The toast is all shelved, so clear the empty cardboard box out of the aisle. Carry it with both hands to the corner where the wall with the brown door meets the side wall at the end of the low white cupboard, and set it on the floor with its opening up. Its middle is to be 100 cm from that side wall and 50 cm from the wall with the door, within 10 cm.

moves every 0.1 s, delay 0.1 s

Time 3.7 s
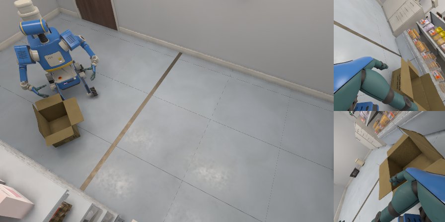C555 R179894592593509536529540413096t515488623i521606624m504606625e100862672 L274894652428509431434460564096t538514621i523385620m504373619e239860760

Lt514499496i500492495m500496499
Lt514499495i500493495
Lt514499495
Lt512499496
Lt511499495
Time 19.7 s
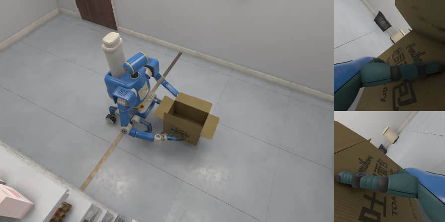C555 R532924482561504579575528440096t605498582i525630611m505639614e405905481 L556924535481504402406472518096t605501583i524374613m505363616e483901643

B520510507
B516508505
B513506504
B509505503
B506503502
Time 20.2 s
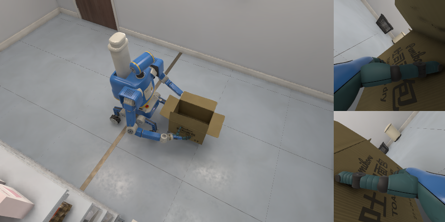C555 R545924485560504580576528442096t605498582i525630611m505639614e418905481 L568924538483504402405472516096t605501583i524374613m505363616e493901644

hold
B503500501
B507500502
B512501504
B517501506
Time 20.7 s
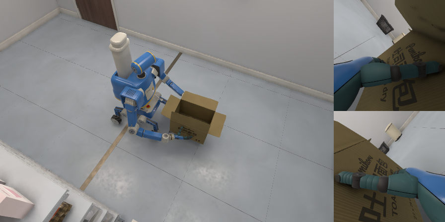C555 R548924485559504580577528442096t605498582i525630611m505639614e421905481 L571923539483504401405472515096t605501583i524374613m505363616e495901644

B522501507
B526501508
B530502510
B535502512
B539502513
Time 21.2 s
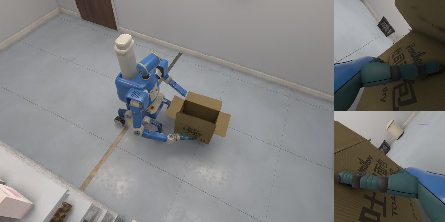C555 R562924484557504582578528444096t605498582i525630611m505639614e435905476 L583923538486504401405472512096t605501583i524374613m505363616e504901642

B544502515
B548503516
B551503517
B554503518
B558503520
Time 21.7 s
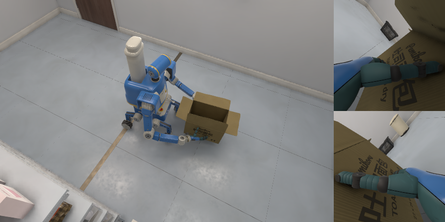C555 R588924483552504585581528449096t605498582i525630611m505639614e462905468 L606924539492504400404472507096t605501583i524374613m505363616e522901638

B562504521
B565504522
B567504522
B569504523
B572505524
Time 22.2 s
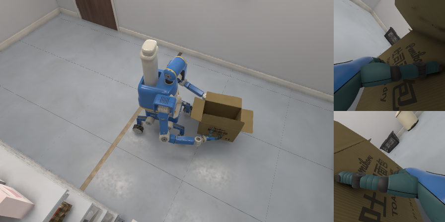C555 R625924484546504589585528455096t605498582i525630611m505639614e500905460 L639924541499504400404472500096t605501583i524374613m505363616e547901633

B573505525
B575505525
B575505525
B577505526
B579505527
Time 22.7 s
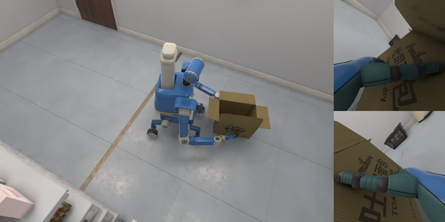C555 R668924489538504593589528463096t605498582i525630611m505639614e546905454 L677923547508504400404472491096t605501583i524374613m505363616e577901631

B578505526
B577505526
B578505526
B578505527
B577505526
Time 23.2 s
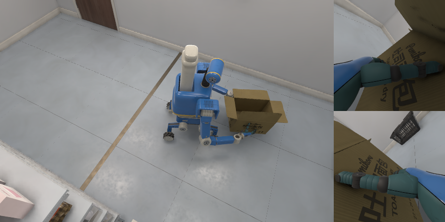C555 R714924499528504596592528472096t605498582i525630611m505639614e596905452 L717924557518504402406472482096t605501583i524374613m505363616e610901631

B575505525
B576505525
B574505525
B572505524
B568504523
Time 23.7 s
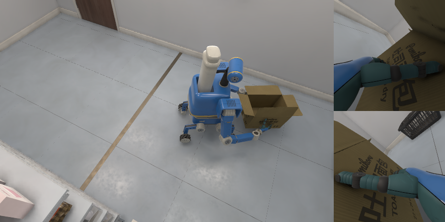C555 R757924513519504598594528480096t605498582i525630611m505639614e644905455 L754924571527504404408472473096t605501583i524374613m505363616e641901634

B567504523
B563504522
B561504521
B559503519
B556503518
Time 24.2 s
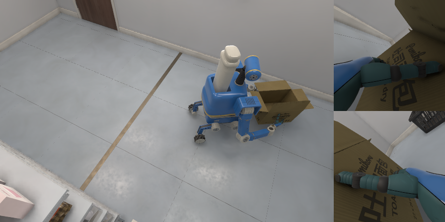C555 R793924528511504599595528488096t605498582i525630611m505639614e685905461 L785924586534504406410472466096t605501583i524374613m505363616e667901639

B551503517
B547503516
B543502515
B540502514
B535502512
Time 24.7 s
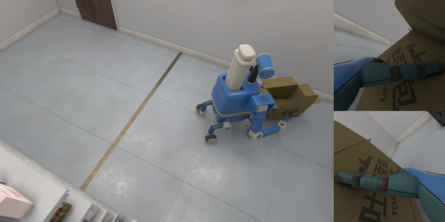C555 R819924541505504600596528494096t605498582i525630611m505639614e716905467 L809924598540504408413472460096t605501583i524374613m505363616e687901645

B530502510
B526501509
B522501507
B517501505
B512501504
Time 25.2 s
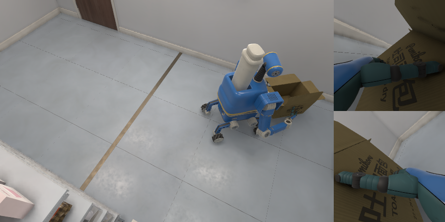C555 R835924549502504600596528497096t605498582i525630611m505639614e734905472 L822924606543504410414472457096t605501583i524374613m505363616e699901648

B508500503
hold
hold
hold
hold
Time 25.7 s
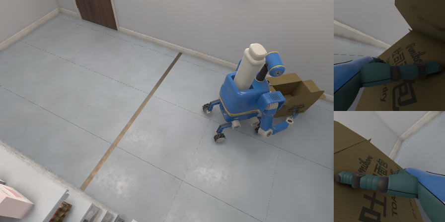C555 R838924552501504600596528498096t605498582i525630611m505639614e738905474 L825924608544504410414472456096t605501583i524374613m505363616e702901649

R497501509 L501501491
R497515509 L502515489
R497531509 L503532486
R498542507 L504543482
R500544505 L505545481
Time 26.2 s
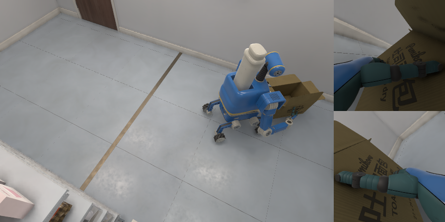C555 R838930551501504600596528498096t606499581i525630611m506639614e737906477 L825930608544504410414472456096t605501582i524374613m505363616e702904643

R501546503 L505546481i499502502
R501545504 L506545482t497502504
R500542506 L504543483i499502502m500503502e528502478
R498536508 L503537485i499502501e527498489
R497527510 L502527488i499501501e522497498
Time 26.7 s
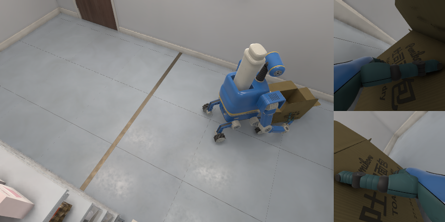C555 R840953548501504600596528498096t606499581i525630610m506640613e744908490 L827953604545503411414472456096t606500581i524373613m505362615e712909626

R497518511 L502517489e518497501
R498508511 L502508489e511498501
R497502511
Rt496502507m499497503
hold
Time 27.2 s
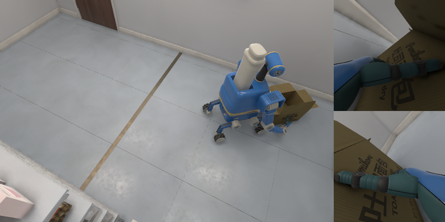C555 R840962548501504600596527497096t606498580i525630610m507640613e750907494 L827962604545504411414473456096t607501579i524372612m506361614e718908626

Rt495501508
R498499505 L500499495
R500499494t495501507 L497499505
R497498483t496500506m499497502 L489499515
R492497472 L480497524
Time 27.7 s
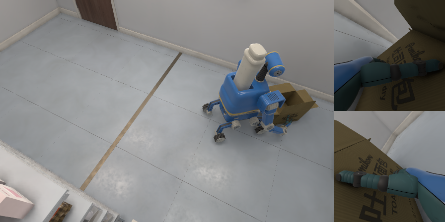C555 R840962547500505600596527498096t605500583i525630611m507640614e750907494 L826962605544504410414473457096t605501582i524373613m506362615e718908627

R481496468 L469495526501501500500
R468495471499499499500 L459496523501501500500
R458496476 L452497518501502500500e455498514
R454496479e452502480 L449497515501502500500e454496513
R453496480499500500500 L448496514501502500500
